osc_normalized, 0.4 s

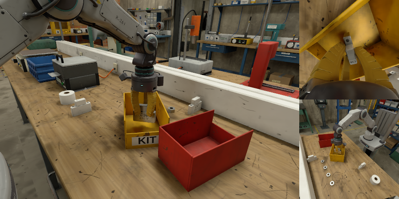R 580 34 953, -1 0 -100, 79 62 -1, 26. Camera 220 -390 1260, 61 67 -42, 74 -67 1

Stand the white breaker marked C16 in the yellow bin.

[0.004, 0.005, -0.152, 0.000, 0.000, 0.000, 0.92]
